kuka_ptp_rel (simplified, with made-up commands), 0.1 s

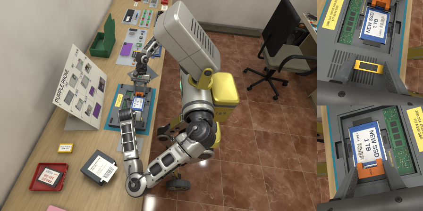R joints 92 77 -119 127 -84 44 -45, 317 -200 50, 5 52 -85, 100 -9 0, 49. L joints 56 34 -71 119 -105 69 -19, 336 -15 80, -5 -55 -83, -100 9 0, 54. Torso joints 394. Base. Camera 236 531 951, -4 -58 -82, -100 -2 6

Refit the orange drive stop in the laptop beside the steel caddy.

R: PTP_REL {A1 -0.35, A2 -0.53, A3 -0.09, A4 -0.12, A5 -0.47, A6 -0.50, A7 0.49}
R: GRIP(41.3)
